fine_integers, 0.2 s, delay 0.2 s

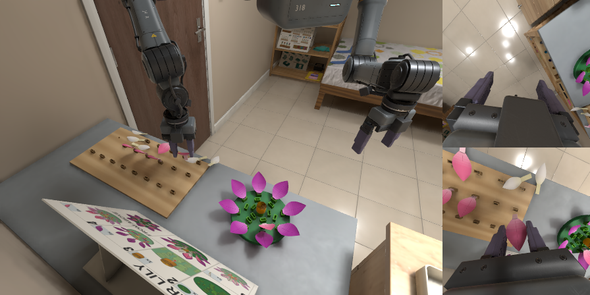R 322 -542 940, 0 0 -100, 27 96 0, 41. L 500 -4 990, 0 0 -100, 0 -100 0, 94. Base. Camera 847 -549 1421, -72 18 -67, 26 97 -2
32164,-54202,93991,-4241,-31101,-73,4142,50042,-363,99039,-31413,2,-10,9400,0,0,0

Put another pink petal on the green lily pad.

38481,-45958,94001,7057,-30566,-311,4005,50064,-356,99051,-31419,1,-8,9400,-4,-5,-1
